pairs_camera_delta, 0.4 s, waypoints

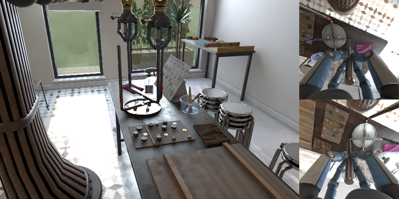R 52 -295 1252, -1 92 40, 15 -39 91, 14, tips 0 -18 178, 19 -1 176, 0 16 176, -15 -1 175. L -145 -404 1493, -1 91 40, -99 -7 13, 14, tips 0 18 178, 18 2 177, -1 -16 175, -16 1 176. Base. Camera 685, 1 -92 -40

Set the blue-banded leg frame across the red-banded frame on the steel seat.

R: position x=-1 y=+7 z=+2 rotation rx=-0.2 ry=+0.4 rz=+0.2 grip=-14 thumb thumb_x=+1 thumb_y=+9 thumb_z=-5 index index_x=-17 index_y=-1 index_z=-10 middle middle_x=+1 middle_y=-16 middle_z=-10 ring ring_x=+16 ring_y=+0 ring_z=-10 | L: position x=-1 y=+7 z=+2 rotation rx=+0.1 ry=+0.3 rz=-0.1 grip=-14 thumb thumb_x=+0 thumb_y=-9 thumb_z=-5 index index_x=-21 index_y=+1 index_z=-13 middle middle_x=+1 middle_y=+12 middle_z=-7 ring ring_x=+17 ring_y=+1 ring_z=-11 | base forward=+0 left=+0 turn_left=+0.0
